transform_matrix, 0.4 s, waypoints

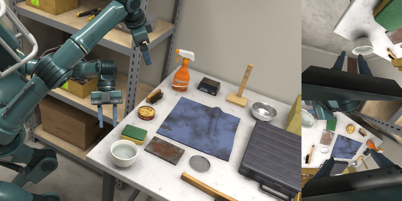R 547 -123 1177, 40 20 -89, 0 98 22, 110. L 416 -212 925, -4 -65 -76, 96 -24 16, 38. Camera 238 -1002 1633, 31 75 -58, 95 -29 14
right matrix: -0.915 0.000 0.403 0.547 0.088 0.976 0.198 -0.123 -0.393 0.217 -0.894 1.177; gripper: 0.110
left matrix: 0.281 0.959 -0.038 0.416 0.722 -0.237 -0.649 -0.212 -0.632 0.155 -0.759 0.925; gripper: 0.038

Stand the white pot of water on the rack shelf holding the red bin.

left matrix: 0.313 0.950 -0.007 0.425 0.743 -0.249 -0.622 -0.235 -0.592 0.190 -0.783 0.932
